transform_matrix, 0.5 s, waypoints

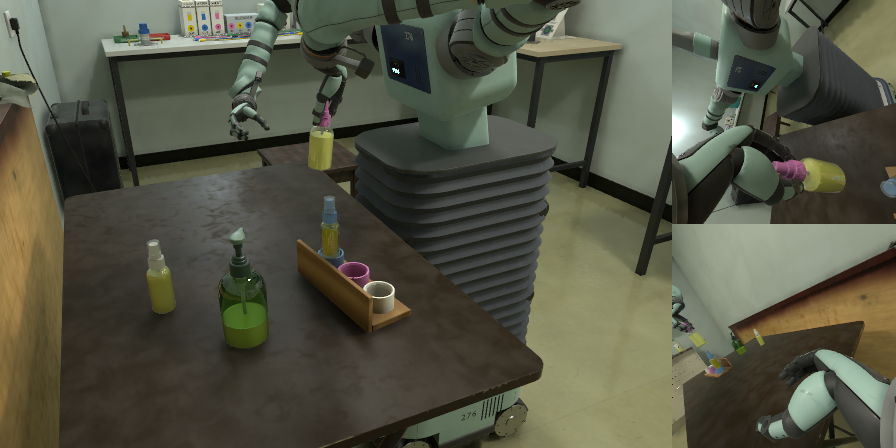R 395 -255 841, -36 87 -35, 93 36 -4, 51, tips 13 7 104, 18 71 105, 3 71 106. L 407 242 1002, 24 -22 -95, 66 75 -1, 15, tips 13 -22 104, 20 -52 106, 5 -47 105. Base. Camera 715 1052 1235, -34 -83 -44, -92 38 -1
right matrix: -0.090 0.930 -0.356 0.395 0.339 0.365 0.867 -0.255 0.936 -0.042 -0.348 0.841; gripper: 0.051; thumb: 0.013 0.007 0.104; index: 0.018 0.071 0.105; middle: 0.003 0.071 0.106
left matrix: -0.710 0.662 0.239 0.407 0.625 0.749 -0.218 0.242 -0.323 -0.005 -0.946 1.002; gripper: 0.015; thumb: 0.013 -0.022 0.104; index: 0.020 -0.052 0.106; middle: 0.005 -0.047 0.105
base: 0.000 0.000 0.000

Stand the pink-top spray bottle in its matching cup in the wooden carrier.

right matrix: -0.089 0.931 -0.354 0.395 0.346 0.363 0.865 -0.255 0.934 -0.045 -0.354 0.841; index: 0.018 0.072 0.105
left matrix: -0.703 0.664 0.254 0.404 0.626 0.747 -0.223 0.337 -0.338 0.003 -0.941 0.963; gripper: 0.001; thumb: 0.014 -0.034 0.101; index: 0.019 -0.046 0.103; middle: 0.005 -0.042 0.103
